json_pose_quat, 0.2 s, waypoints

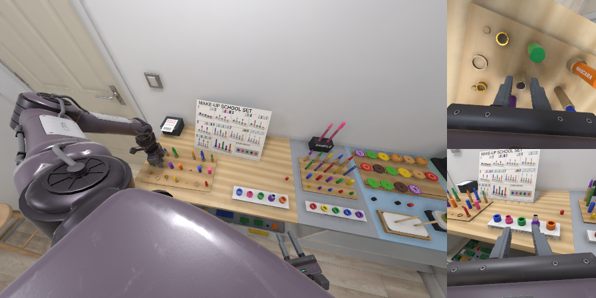R 302 -102 143, 71 67 -22, 69 -73 0, 33. L 291 588 43, 0 -1 -100, 76 65 -1, 29. Base. Head 34 53. Camera 115 43 770, 50 33 -80, 55 -83 0
{"right": {"position": [0.302, -0.102, 0.143], "rotation": [0.231, -0.727, -0.289, -0.579], "gripper": 0.033}, "left": {"position": [0.291, 0.588, 0.043], "rotation": [0.001, 0.416, 0.909, -0.004], "gripper": 0.029}, "base": [0.000, 0.000, 0.000], "head": [0.587, 0.921]}

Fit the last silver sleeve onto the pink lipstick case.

{"right": {"rotation": [0.234, -0.728, -0.285, -0.578]}, "left": {"position": [0.290, 0.587, 0.041]}}
